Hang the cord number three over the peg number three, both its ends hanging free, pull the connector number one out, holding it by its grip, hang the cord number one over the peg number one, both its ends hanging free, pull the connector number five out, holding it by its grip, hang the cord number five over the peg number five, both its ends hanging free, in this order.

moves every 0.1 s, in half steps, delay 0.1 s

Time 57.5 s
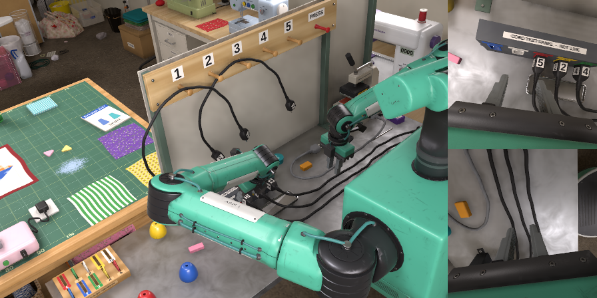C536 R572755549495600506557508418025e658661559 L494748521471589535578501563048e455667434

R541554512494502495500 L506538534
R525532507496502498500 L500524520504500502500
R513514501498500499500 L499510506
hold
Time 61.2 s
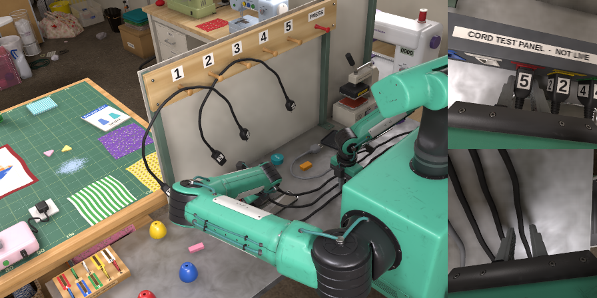C536 R582780551501600500556499417024e661674559 L494770534468585541578500562025e463682443

L528488462
L512494484
L502500496
hold
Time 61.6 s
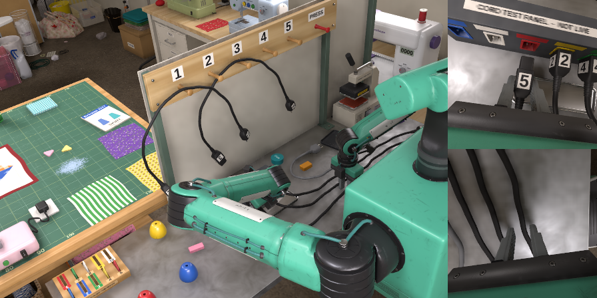C536 R582780551501600500556500417025e660674559 L500768526469586540578500563025e462681442

R501498498500500500475
L502496496
hold
hold
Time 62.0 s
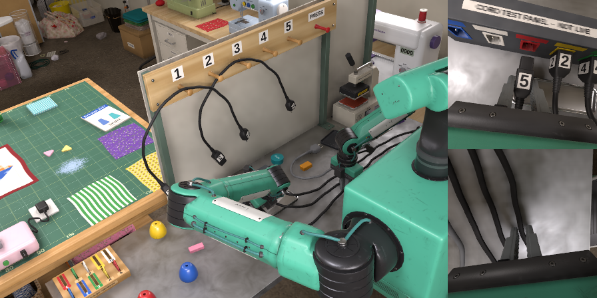C536 R582780551501600500556499417008e660674559 L500769526469586539578500563025e462681442

R499498497
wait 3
R499480497 L505494498498500499500
R500460496e507482499 L510488498494500495500
R503430495e520468494 L518480499489500490500e503498503
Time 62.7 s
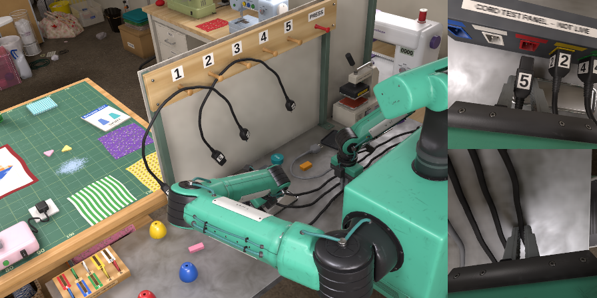C536 R582779551501600500556499417008e661674559 L501768527469587539578500562025e462681442

R502406492500498500500e528464491 L524474500486500487500e509486513
R501392494e532464488 L527470499483500485500
R501390494500498500500e530466487 L528470502483500485500
R502388492500496500500e528466487 L530472503481500484500
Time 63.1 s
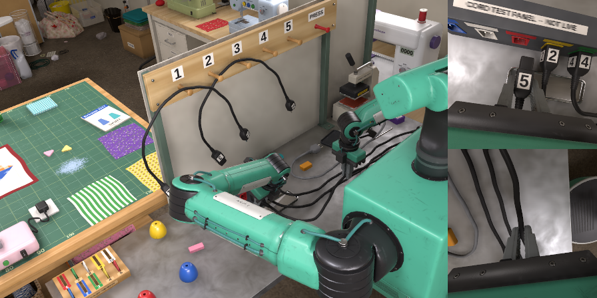C536 R583757551500600500557500418008e669664556 L506763527478594527578500562025e464677445

R502388492e521466488 L532472502481500484500
R502388492498498499500e518468489 L537478502483498485500
R501388494e516470490 L538484504483498485500
R501390494498498499500e509468491 L541488506481500484500
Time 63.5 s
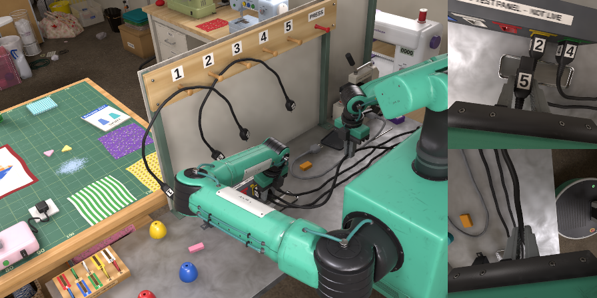C536 R583736550500600500559500419008e674659553 L512758528488598515578499562025e466676448

R502388492 L541488506482500487500
R502388492500498500500 L544492505482498487500
R502386492 L544490505481498484500
R501388494501498498500 L542490504483498485500
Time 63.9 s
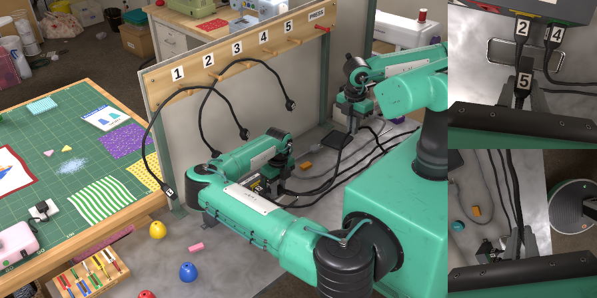C536 R584709549500600500561500421008e677651550 L523756530501600499578500562025e474680455

R501388494e491462496 L544488505483500485500
R501390494500498500500e490458493 L544490505482500487500
R502392492e487460494 L544490505482498487500
R502406492e485466495 L540488505482500487500
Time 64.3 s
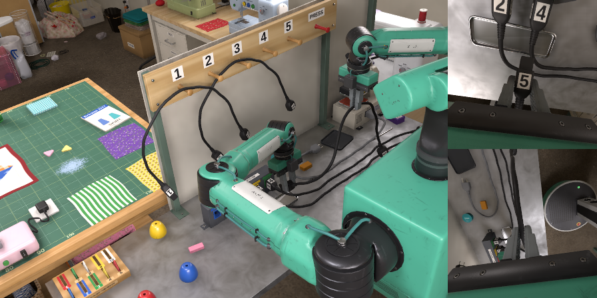C536 R584688549500600500562500422008e677645549 L531755532511598487578499562025e480682460

R500418496e484470497 L535484505484500488531
R497428497e483474499 L527478504488500492500
R497436497500498500500e486476498 L514472502494500495500
R498442499502498501500e488478497 L502466501
